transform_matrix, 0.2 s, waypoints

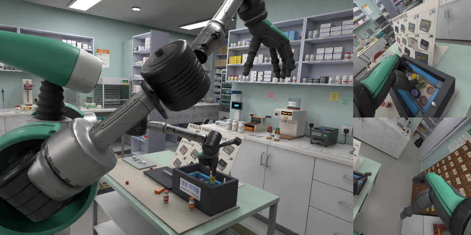R 568 -135 556, -1 0 -100, 100 0 -1, 96, tips 15 -12 123, 21 106 124, 4 106 125, -13 107 122, -28 104 102. L 626 184 145, 22 11 -97, -24 -96 -17, 5, tips 15 -33 124, 16 -61 125, 7 -45 63, -10 -42 56, -22 -42 51. Base. Camera 96 -665 523, 38 91 -15, 93 -38 4
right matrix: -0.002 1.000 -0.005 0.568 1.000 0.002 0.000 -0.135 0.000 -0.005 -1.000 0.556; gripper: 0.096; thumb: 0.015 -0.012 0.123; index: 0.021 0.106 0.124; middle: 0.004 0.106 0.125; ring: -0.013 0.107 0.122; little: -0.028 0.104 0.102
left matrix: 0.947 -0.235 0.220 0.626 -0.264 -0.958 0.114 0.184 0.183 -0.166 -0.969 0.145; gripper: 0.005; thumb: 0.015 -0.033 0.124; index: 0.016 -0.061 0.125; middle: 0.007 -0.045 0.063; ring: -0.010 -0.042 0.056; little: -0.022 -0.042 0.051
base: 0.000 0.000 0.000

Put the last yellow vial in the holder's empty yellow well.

right matrix: -0.002 1.000 -0.005 0.568 1.000 0.002 0.001 -0.135 0.001 -0.005 -1.000 0.556
left matrix: 0.943 -0.232 0.237 0.625 -0.266 -0.956 0.121 0.183 0.198 -0.177 -0.964 0.125; gripper: 0.000; thumb: 0.016 -0.044 0.120; index: 0.017 -0.050 0.121; little: -0.021 -0.041 0.051
